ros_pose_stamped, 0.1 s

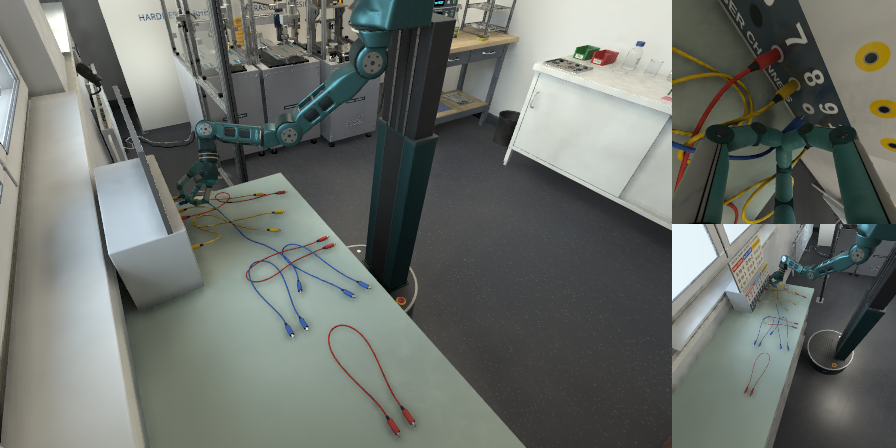R 695 -107 52, 63 0 -77, 39 -86 32, 1, tips 0 -10 137, 5 3 134, -9 5 138. Base. Camera 748 990 792, -38 -66 -64, -88 48 2
pose: {position: {x: 0.6953, y: -0.1074, z: 0.0516}, orientation: {x: 0.909, y: 0.246, z: 0.326, w: 0.085}}
gripper: {position: 0.0006}
thumb: {thumb_x: 0.0000, thumb_y: -0.0100, thumb_z: 0.1375}
index: {index_x: 0.0049, index_y: 0.0028, index_z: 0.1343}
middle: {middle_x: -0.0089, middle_y: 0.0051, middle_z: 0.1376}
base: {forward: 0.0000, left: 0.0000, turn_left: 0.000}

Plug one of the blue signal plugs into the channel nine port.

pose: {position: {x: 0.7005, y: -0.1070, z: 0.0503}, orientation: {x: 0.909, y: 0.251, z: 0.322, w: 0.083}}
gripper: {position: 0.0000}
thumb: {thumb_x: 0.0000, thumb_y: 0.0011, thumb_z: 0.1293}
index: {index_x: -0.0042, index_y: -0.0022, index_z: 0.1270}
middle: {middle_x: 0.0051, middle_y: -0.0028, middle_z: 0.1264}
